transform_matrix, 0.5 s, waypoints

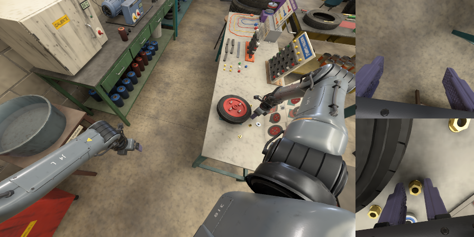R 91 -778 20, 0 1 -100, -20 -98 0, 30. L 500 16 160, 0 -4 -100, -71 -71 3, 94. Base. Camera 205 -46 818, 33 -34 -88, -72 -69 0
right matrix: 0.980 -0.197 0.000 0.091 -0.197 -0.980 0.005 -0.778 -0.001 -0.005 -1.000 0.020; gripper: 0.030
left matrix: 0.708 -0.707 0.000 0.500 -0.706 -0.707 -0.038 0.016 0.027 0.027 -0.999 0.160; gripper: 0.094
base: 0.000 0.000 0.000

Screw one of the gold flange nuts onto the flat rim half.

right matrix: 0.980 -0.197 -0.001 0.092 -0.197 -0.980 0.003 -0.779 -0.001 -0.003 -1.000 0.016; gripper: 0.000
left matrix: 0.708 -0.707 0.000 0.501 -0.706 -0.707 -0.038 0.016 0.027 0.027 -0.999 0.160
